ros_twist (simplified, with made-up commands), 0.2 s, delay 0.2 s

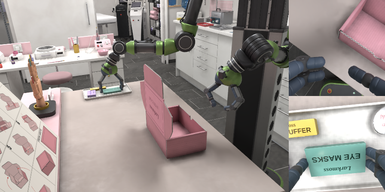R 428 -583 21, 0 0 -100, -87 49 0, 96, tips 0 -58 146, 12 55 146, -12 56 147. L 496 112 127, 43 1 -90, 1 -100 0, 34, tips 0 26 129, 12 -26 130, -12 -25 131. Base. Camera 1237 480 527, -65 -65 -39, -69 72 -5

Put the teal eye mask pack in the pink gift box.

right_twist: {linear: {x: 0.002, y: 0.001, z: 0.094}, angular: {x: 0.00, y: 0.00, z: 0.00}}
right_gripper: {position: 0.079}
right_thumb: {thumb_x: 0.000, thumb_y: 0.000, thumb_z: 0.000}
right_index: {index_x: 0.000, index_y: 0.000, index_z: 0.000}
right_middle: {middle_x: 0.000, middle_y: 0.000, middle_z: 0.000}
left_twist: {linear: {x: 0.000, y: 0.000, z: 0.000}, angular: {x: 0.00, y: 0.00, z: 0.00}}
left_gripper: {position: 0.034}
left_thumb: {thumb_x: 0.000, thumb_y: 0.000, thumb_z: 0.000}
left_index: {index_x: 0.000, index_y: 0.000, index_z: 0.000}
left_middle: {middle_x: 0.000, middle_y: 0.000, middle_z: 0.000}
cmd_vel: {linear: {x: 0.000, y: 0.000}, angular: {z: 0.00}}
